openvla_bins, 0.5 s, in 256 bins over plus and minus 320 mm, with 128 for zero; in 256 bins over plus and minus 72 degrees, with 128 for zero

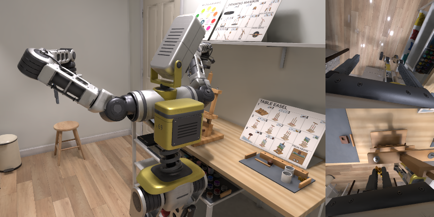R 243 -203 1498, -21 96 16, 67 26 -70, 13. L -441 -43 1071, -3 96 29, 85 -13 51, 110. Base. Camera 612, 3 -96 -29

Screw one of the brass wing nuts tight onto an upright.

128 128 131 128 128 128 0 128 128 128 128 128 128 255 128 128 128
